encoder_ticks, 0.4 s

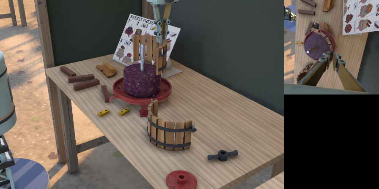R joints 25 38 92 0 50 64, 778 -347 1059, 0 0 -100, 100 2 0, 10. Torso joints 153. Camera -70 -1513 1531, 47 74 -47, 84 -54 0
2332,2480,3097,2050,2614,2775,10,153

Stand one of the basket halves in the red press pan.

2334,2516,3128,2051,2552,2778,0,153
